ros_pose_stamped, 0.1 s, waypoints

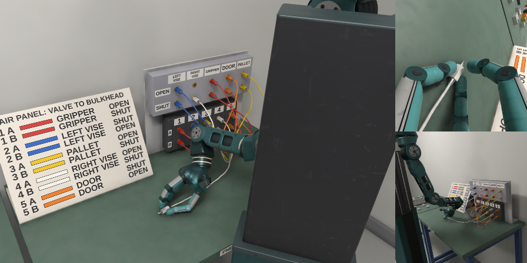R 68 350 19, -67 50 -55, 30 86 42, 17, tips 0 -16 152, 16 9 153, -14 8 153. Base. Camera -675 63 739, 83 23 -50, 29 -96 5
pose: {position: {x: 0.0678, y: 0.3499, z: 0.0192}, orientation: {x: -0.050, y: -0.878, z: -0.263, w: 0.396}}
gripper: {position: 0.0174}
thumb: {thumb_x: 0.0000, thumb_y: -0.0161, thumb_z: 0.1524}
index: {index_x: 0.0161, index_y: 0.0093, index_z: 0.1525}
middle: {middle_x: -0.0141, middle_y: 0.0082, middle_z: 0.1530}
base: {forward: 0.0000, left: 0.0000, turn_left: 0.000}

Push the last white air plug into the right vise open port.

pose: {position: {x: 0.0676, y: 0.3500, z: 0.0113}, orientation: {x: -0.053, y: -0.881, z: -0.260, w: 0.393}}
gripper: {position: 0.0168}
thumb: {thumb_x: 0.0000, thumb_y: -0.0184, thumb_z: 0.1523}
index: {index_x: 0.0132, index_y: 0.0069, index_z: 0.1525}
middle: {middle_x: -0.0143, middle_y: 0.0088, middle_z: 0.1528}
base: {forward: 0.0002, left: 0.0000, turn_left: 0.001}
